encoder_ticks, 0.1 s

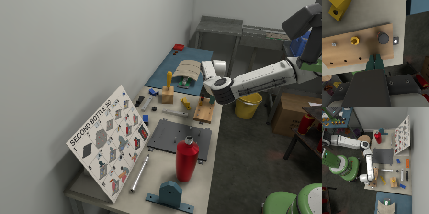R joints -12 59 92 87 -60 -87 -76, 693 -295 43, 0 0 -100, -1 -100 0, 6. Torso joints 495. Base. Camera 687 931 797, 21 -80 -57, -96 -29 4
1910,2723,3097,3040,1371,1060,1182,6,495,0,0,2048

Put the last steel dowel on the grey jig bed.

1909,2730,3096,3047,1364,1056,1177,0,496,0,0,2048
